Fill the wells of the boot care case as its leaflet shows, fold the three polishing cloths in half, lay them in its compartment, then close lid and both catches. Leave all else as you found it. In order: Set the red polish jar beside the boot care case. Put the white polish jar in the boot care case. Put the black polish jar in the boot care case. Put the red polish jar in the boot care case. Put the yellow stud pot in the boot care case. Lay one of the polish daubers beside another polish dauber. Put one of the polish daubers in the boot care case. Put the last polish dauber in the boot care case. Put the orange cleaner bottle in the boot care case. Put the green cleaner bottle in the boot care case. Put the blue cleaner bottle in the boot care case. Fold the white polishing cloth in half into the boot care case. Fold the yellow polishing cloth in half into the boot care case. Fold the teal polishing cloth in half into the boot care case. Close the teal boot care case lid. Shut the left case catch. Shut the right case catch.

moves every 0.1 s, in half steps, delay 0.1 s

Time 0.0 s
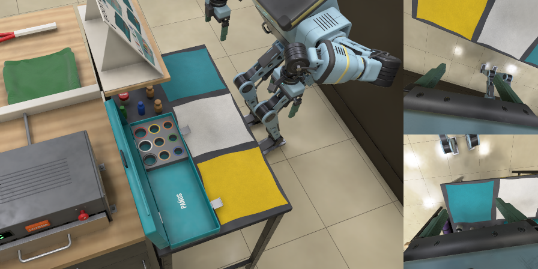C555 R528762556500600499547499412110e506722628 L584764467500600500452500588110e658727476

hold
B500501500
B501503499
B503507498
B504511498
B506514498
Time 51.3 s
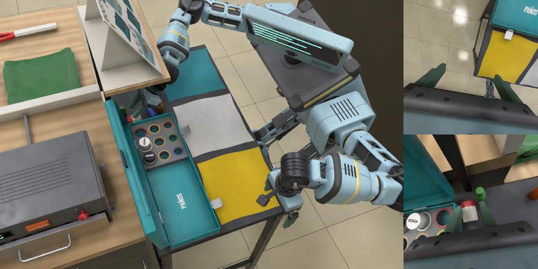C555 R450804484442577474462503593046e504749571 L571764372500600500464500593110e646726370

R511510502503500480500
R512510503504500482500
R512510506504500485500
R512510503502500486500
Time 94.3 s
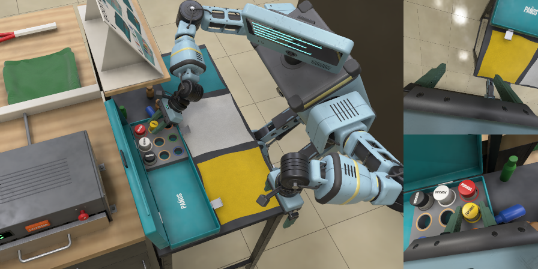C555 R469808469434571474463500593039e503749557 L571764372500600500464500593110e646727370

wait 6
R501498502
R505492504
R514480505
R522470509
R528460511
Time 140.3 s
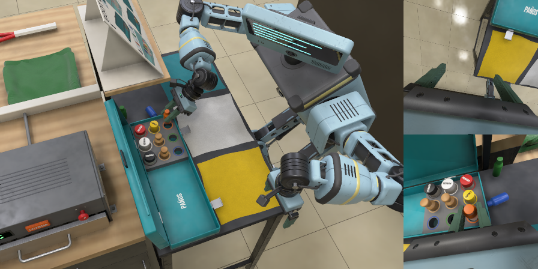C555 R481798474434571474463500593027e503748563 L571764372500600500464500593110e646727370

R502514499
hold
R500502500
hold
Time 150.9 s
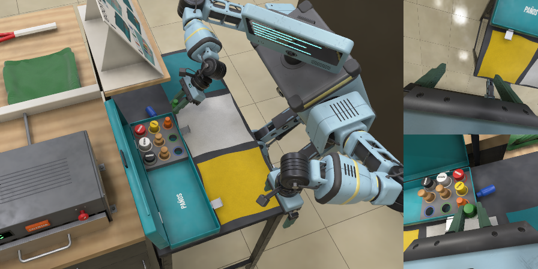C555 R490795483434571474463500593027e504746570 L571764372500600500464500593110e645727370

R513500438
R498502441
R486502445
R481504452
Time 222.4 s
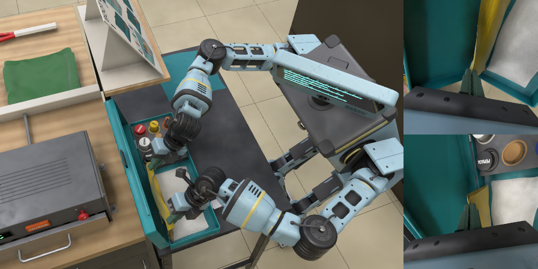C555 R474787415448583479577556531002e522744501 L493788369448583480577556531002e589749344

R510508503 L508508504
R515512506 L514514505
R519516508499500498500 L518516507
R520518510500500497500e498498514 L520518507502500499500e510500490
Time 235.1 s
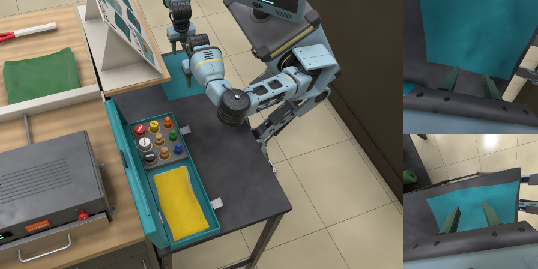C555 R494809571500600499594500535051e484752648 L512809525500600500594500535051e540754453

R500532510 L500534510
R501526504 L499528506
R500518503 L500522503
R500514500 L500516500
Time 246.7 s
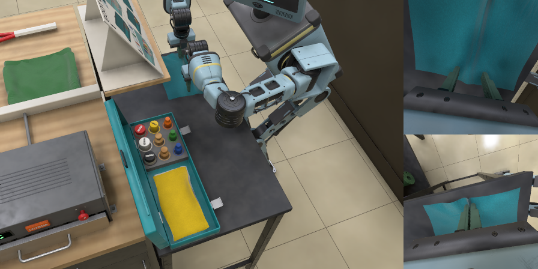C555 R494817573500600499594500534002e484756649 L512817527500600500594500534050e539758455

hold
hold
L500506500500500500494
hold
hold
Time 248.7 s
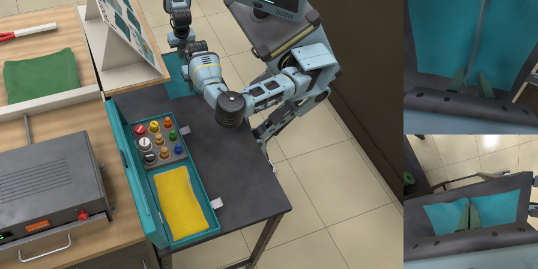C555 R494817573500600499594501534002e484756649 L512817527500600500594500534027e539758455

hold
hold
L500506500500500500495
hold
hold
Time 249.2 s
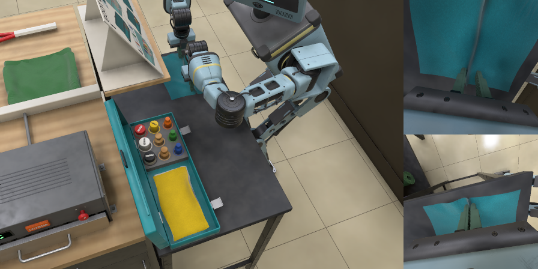C555 R494817573500600499594501534002e484756649 L512817527500600500594500533022e539758455

hold
L499506498500500500495
hold
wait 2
L499506498500500500495
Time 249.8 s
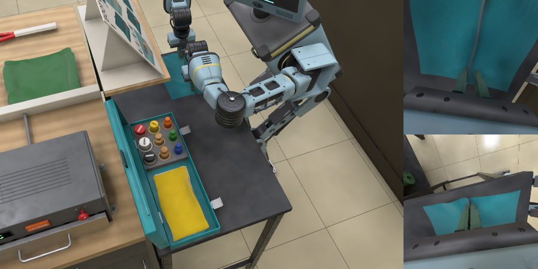C555 R494817573500600499594501534002e484756649 L512817527500600500594500533017e539758455

hold
hold
hold
L499506498500500500496
hold
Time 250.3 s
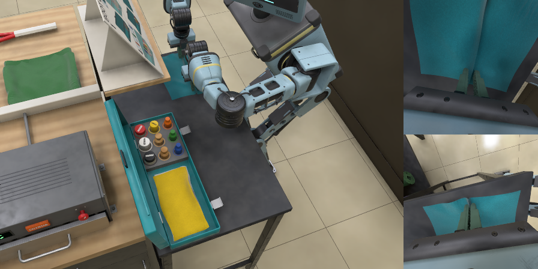C555 R494817573500600499594501534002e484756649 L512817527500600500594500533009e539758455

L500506500
hold
L500506500500500500497
hold
L503506500500500500505
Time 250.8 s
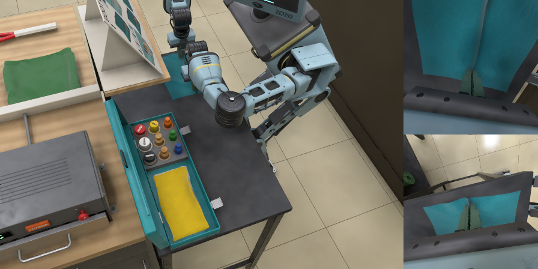C555 R494817573500600499594500534002e484756649 L511817527500600500594500533003e539758455

hold
L501506502500500500497
hold
hold
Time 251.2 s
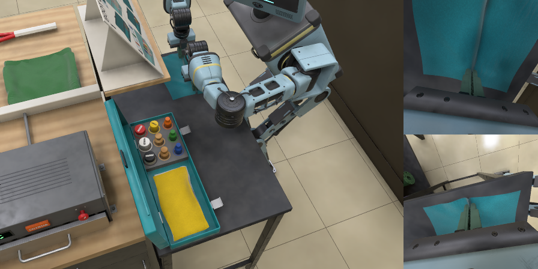C555 R494817573500600499594501534002e484756649 L512817527499600500594501533002e539758455

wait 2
L502506499500500497504
hold
L500506500500500500500
hold
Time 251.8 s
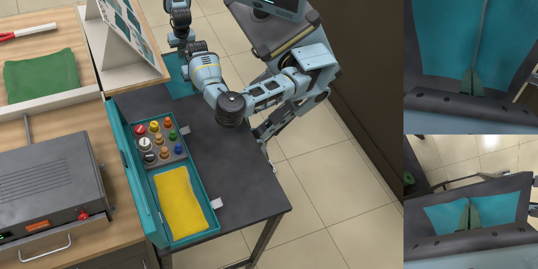C555 R494817573500600499594501534002e484756649 L512817527500600500594500533002e539758455

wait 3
R500502500 L502504499
R500498500 L502500499
R500486500 L501488502
R500474500 L501474502
R498462501 L500462500
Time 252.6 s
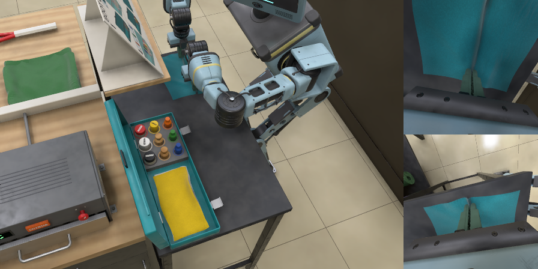C555 R494816573500600499594500534002e484756649 L512817527500600500594500533002e539758455

R498458501e504472502 L500456500e502486499
R500454500 L500454500e503472500
R500454500 L500454500e504464499
R500454500 L500452500
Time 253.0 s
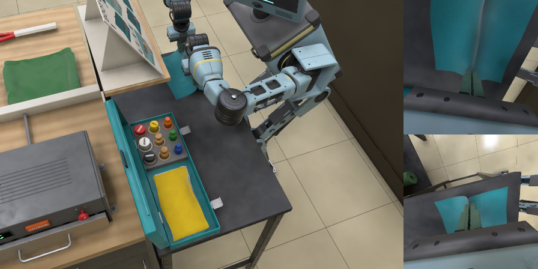C555 R494806573500600499594500534002e485749650 L512806527500600500594501533002e540751455

R500454500 L500454500
R500456500 L500454500
R500456500 L500454500
R498454501 L500454500
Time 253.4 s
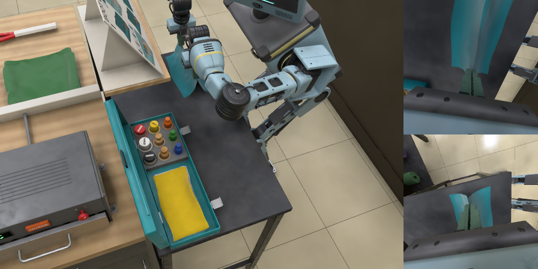C555 R494797573500600499594500534002e486746650 L512798527500600500594500533002e540747455

R500454500 L500454500
R500456500 L500456500
R500456500e506474495 L500456500
R500460500 L500460500
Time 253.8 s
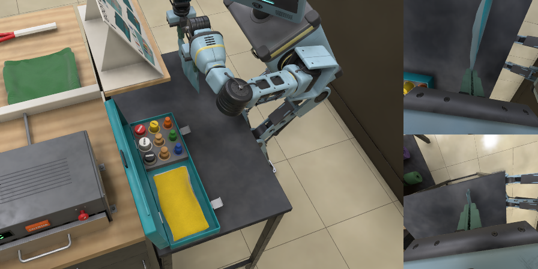C555 R494787573500600499594500535002e487742649 L512788527500600500594501533002e541742456

R500468500 L501468502e504480505
R498480501 L500480500e504484502
R498490501 L500490500e501494502
R500498500 Le502498499
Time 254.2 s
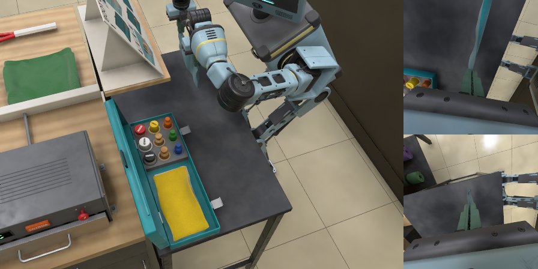C555 R494780573500600499594500535002e488739649 L512781527500600500594501533002e542738457

hold
hold
hold
R500500500
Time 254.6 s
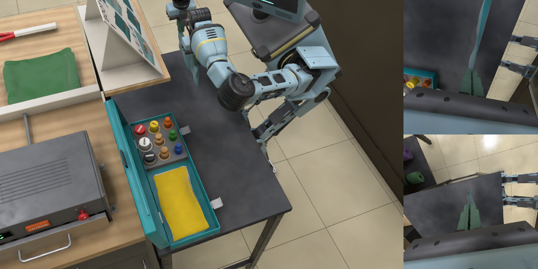C555 R494780573500600499594500535002e488739649 L512780527500600500594501533002e542738457

hold
hold
hold
hold
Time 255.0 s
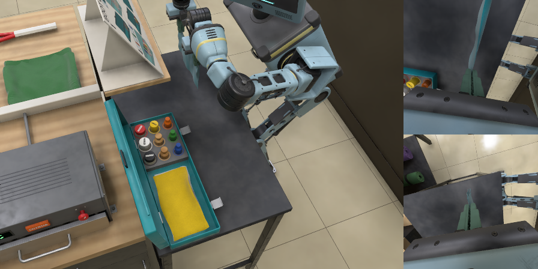C555 R494780573500600499594500535002e488739649 L512780527500600500594501533002e542738457

hold
B500503500
B500506500
L500500497 B500509500
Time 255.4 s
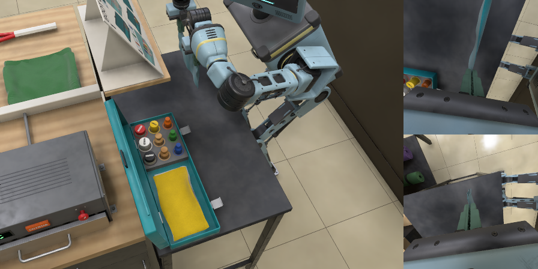C555 R494780573500600499594500535002e488739649 L512780527500600500594500533002e542738457

B500512500
B500516500
B500519500
B500522501
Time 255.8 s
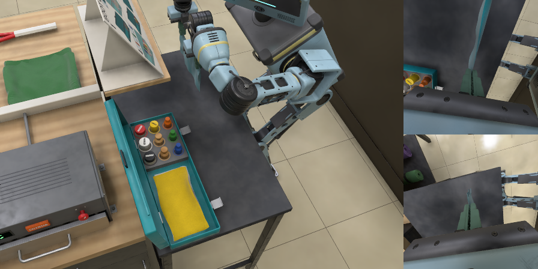C555 R496780569500600499594500535002e490739644 L514780522500600500594501533002e544738452

B500524501
B500526500
B500529500
B500531500
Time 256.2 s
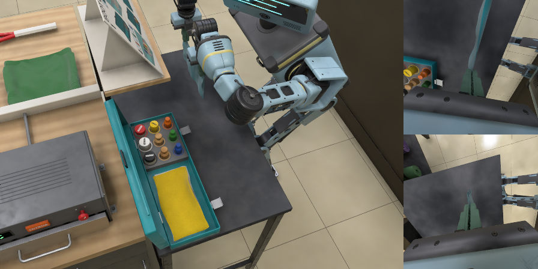C555 R501780558500600499594500535002e495739632 L518780511500600500594501534002e549738439

B500533501
B500535501
B500536500
B500538500
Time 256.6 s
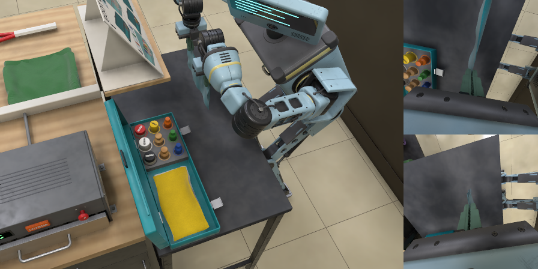C555 R505780546500600499594500535002e499739621 L523780499500600500594501534002e553738429

B499539500
B499539501
B500539501
B500540501
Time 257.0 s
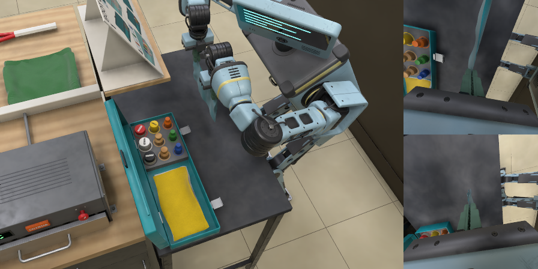C555 R512780530500600499594500535002e505739606 L530780484500600500594500534002e560738414

B500540500
B500540500
B500539500
B500538501
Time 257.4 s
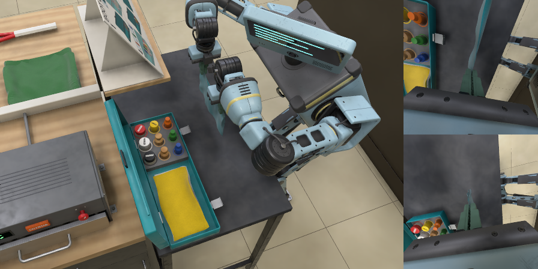C555 R519780512500600499594500535002e513739586 L537780466500600500594501534002e568738394

B500537501
B500536500
B500534500
B500532500
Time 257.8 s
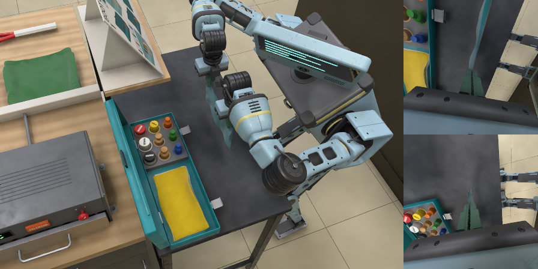C555 R524780499500600499594500535002e517739575 L542780453500600500594501534002e573738383

B500530501
B500528501
B500526500
B500523500
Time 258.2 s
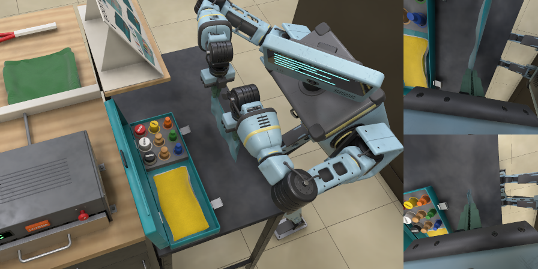C555 R530780485500600499594500535002e523739560 L548780439500600500594501534002e579738368

B500520500
B500517500
B500515500
B500512501
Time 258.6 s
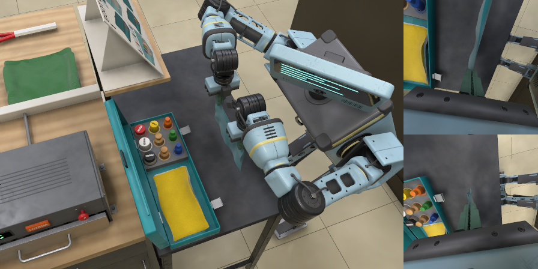C555 R533780478500600499594500535002e526739554 L551780432500600500594501534002e581738363

B500508500
B500504500
hold
hold
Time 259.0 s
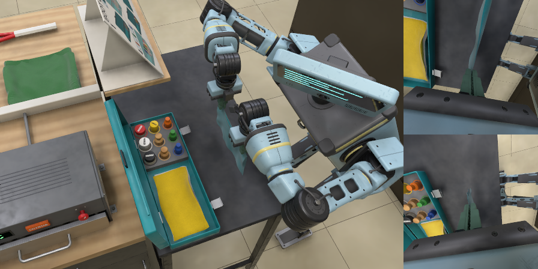C555 R534780475500600499594500535002e527739551 L552780429500600500594501534002e583738359

hold
hold
R499500496 L499500496
R497498492500500503500 L497498492500500503500
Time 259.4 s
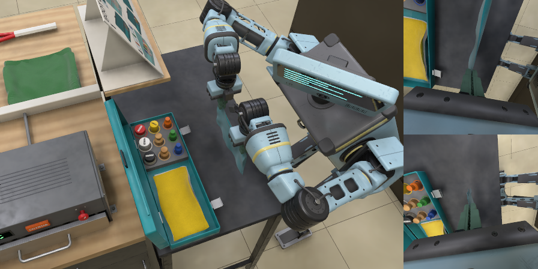C555 R534780475500600499594500535002e527739551 L552780429500600500594501534002e583738359

R490496477499500506500 L490496477498500504500
R484494462496500508500 L484494462496500508500
R478494447496498511500 L478494447496498511500
R474492439495498514500 L474492439495498514500
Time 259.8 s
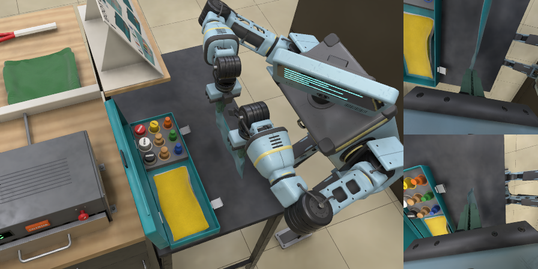C555 R532779469496600497593505535002e526737547 L550780423495600498594505534002e585738356

R472490436495500514500 L472490436495500514500
R472490436494500515500 L472490436494500515500
R472492436494498515500e496484451 L472492436494498515500
R472490436494498515500e499482448 L472490436494498515500
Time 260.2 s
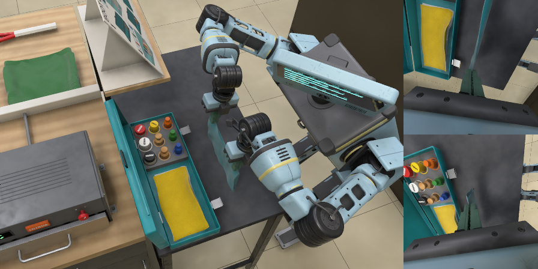C555 R526777455486599493592516536002e523735535 L544778409485599494592516535002e591739349

R472488436494500515500e499486448 L472490436495498514500
R474490435494500515500e500488450 L472490436495500514500
R472492436495498514500 L473490438494500515500
R470490437494498515500 L472492439494498515500
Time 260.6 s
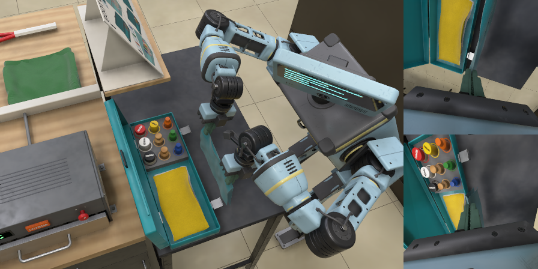C555 R520775442475596490590527535002e523732524 L538776396475596490590527534002e597740342

R465494444492500513500 L464494445495498514500e519500486
R457498452494500512500 L457498452495500514500
R448502464494500512500 L450500463494500512500
R444504469494500512500 L443504470494500512500
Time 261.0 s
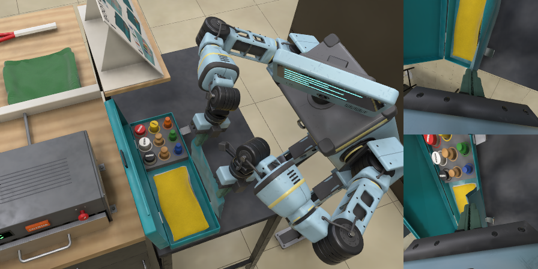C555 R511774430467593486587536535002e523732515 L529775384466593487587537534002e601741339

R440506473494500512500e498508484 L439506476494500512500
R440508473495500514500e499506486 L439508476495500514500
R441506474495500514500e498510484 L441508474497500512500
R441506474496500511500e497514480 L441508474496500511500
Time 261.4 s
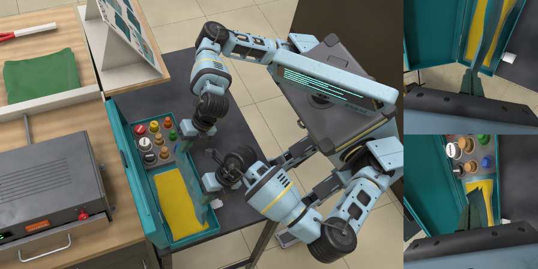C555 R498775424459589483583545533002e523734511 L516776379458589483583545532002e599743340

R441508474496500511500e500510483 L442508476496500511500
R445512476496500511500 L444508479496500511500
R456514481496500508500 L453512480497500510500
R464516485498500507500 L462518483498500507500
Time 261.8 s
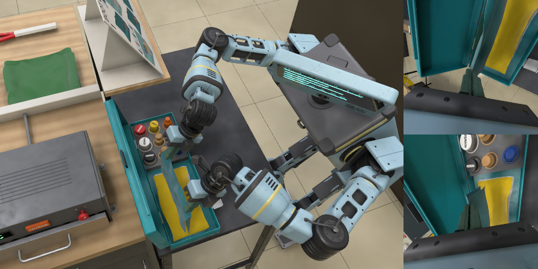C555 R486777419452585480579552532002e523736506 L504778374452585481580552531002e595745343

R470520487498500504500 L470522487498500504500
R473522488498498504500 L474522489498500504500
R474524489 L476524491
R476524488500500503500 L474522489498500504500
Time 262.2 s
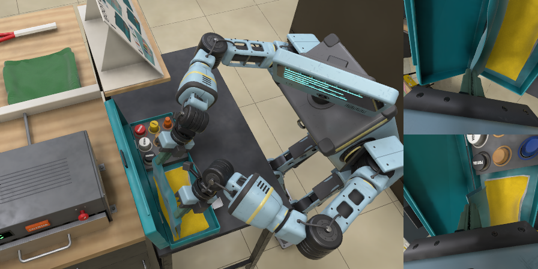C555 R480782416450584478578555531002e522740503 L498782371449584480578555530002e592748344

R477520490 L477520490e490506507
R484516492498500501500 L482516493e492504506
R489510496 L489510496e495502504
R493506498498500501500 L494506499
